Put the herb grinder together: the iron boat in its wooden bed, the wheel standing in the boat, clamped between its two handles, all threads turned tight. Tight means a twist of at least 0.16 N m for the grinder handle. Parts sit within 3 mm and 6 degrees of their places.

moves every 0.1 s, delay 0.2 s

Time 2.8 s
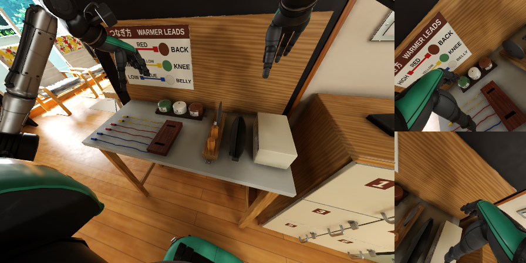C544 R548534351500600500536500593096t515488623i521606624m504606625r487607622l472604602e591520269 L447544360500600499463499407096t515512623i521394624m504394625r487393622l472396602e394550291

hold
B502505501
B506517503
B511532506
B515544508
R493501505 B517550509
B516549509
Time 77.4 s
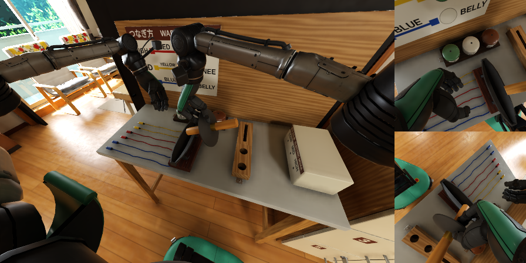C544 R503569332556582493419557516010t516531624i521556627m505555626r487549622l473549610e557522279 L461572360517572433475438426044t515483625i521423625m504424626r488423621l472421609e402519301

R499497499
R499497499500500499500
Rt498538480i498469484r503491496
hold
Rm500486492r502492496
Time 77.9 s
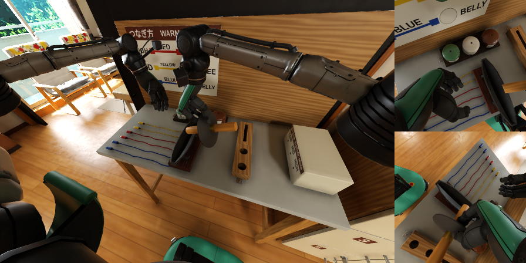C544 R502570332553584491419554522009t516531624i521556627m505555626r487549622l473549610e559523279 L461572360517572433475438426044t515483625i521423625m504424626r488423621l472421609e402519301

R500496498500500499500t499539481i498470485r501494497
R500495497 L500499498
R500495497 L500498497
hold
hold
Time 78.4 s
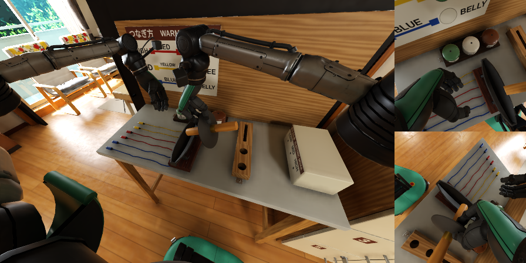C544 R503569332554584491419554522010t515530624i521554627m508554625r488550622l473549610e559523279 L461572359517572433475437426044t515483625i521423625m504424626r488423621l472421609e402519300

hold
B500501500
B500507500
B499517500
L498500500 B498529500
R494497500 B497539500
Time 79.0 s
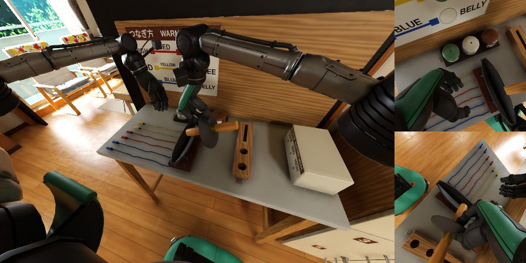C544 R502569332553584491419554522010t515530624i521554627m508554625r488550623l473549610e559523279 L461571359517572433475438426044t515483625i521423625m504424626r488423621l472421609e401519301

Rt501540480m497486492 B497545500
B497545500
B497542500
B498535500
Rm501488494 B499524500
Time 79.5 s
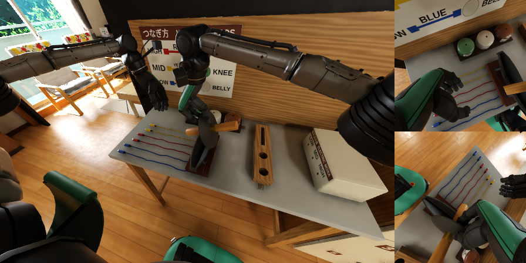C545 R503569332554584491419554522009t515530624i521555627m505554625r488550623l473549610e560523279 L461572359518572433475438426044t515483625i521423625m504424626r488423621l472421609e403519300

B499512500
hold
Rt502539481m499486493r501492496
hold
hold
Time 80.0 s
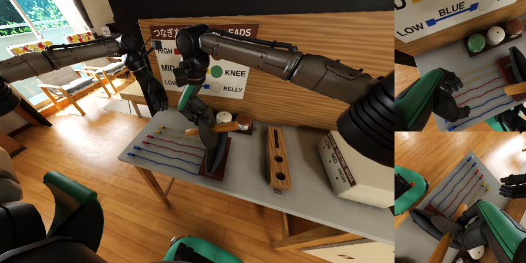C544 R503569332554584491419554522009t515530624i521554627m507554625r488550623l473549610e560523279 L461572359517572433475437426044t515483625i521423625m504424626r488423621l472421609e402519300

Rt502540481m496485491
hold
hold
Rm499487493
hold
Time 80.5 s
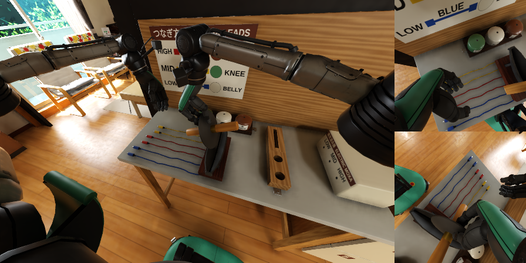C545 R503569332554584491419554522009t515530624i521554627m505553625r488549622l473549610e560523279 L461572359517572433475437426044t515483625i521423625m504424626r488423621l472421609e402519300

Rm501490494
R499499500m503492496
R499503500
R500509500m501490495
R500514501501499500500
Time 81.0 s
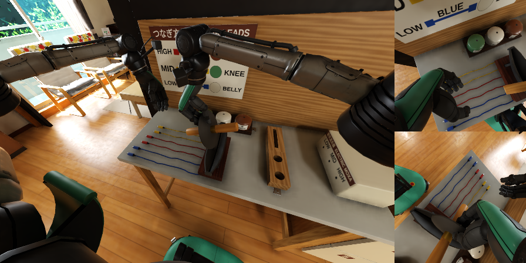C544 R503570332554584491419554522008t515530624i521554627m504552624r488548622l473549610e560523279 L461572359517572433475438426044t515483625i521423625m504424626r488423621l472421609e402519301

R500517501
R501515499502499501500
R503511498503499504500
R507504496504499508500
R510499495505499512500
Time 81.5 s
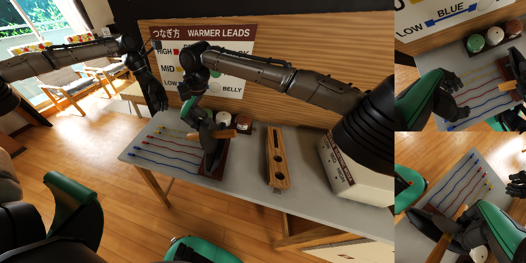C544 R503579332552585493418552522008t515530624i521554627m502552624r488548622l473549610e563528279 L461572359517572433475437426044t515483625i521423625m504424626r488423621l472421609e402519300

R513497494506499516500
R514496493507498517500e546513484
R515497492507498518500e546515480
R514498493507498517500e541517479
R513500494506498514500e533518480
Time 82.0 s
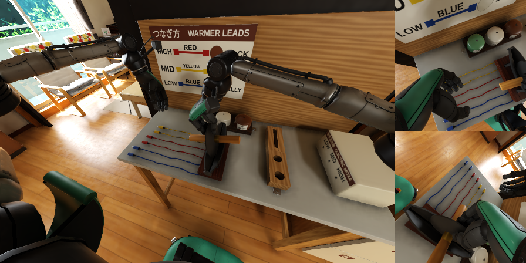C544 R508580330530595503407528523008t515530624i521554627m502552624r488549622l473549610e584535273 L461572359517572433475438426044t515483625i521423625m504424626r488423621l472421609e402519301

R510500495505498511500e524514483
R506499496503499507500e515509488
R503499497502499504500e508505493
R501499499
hold
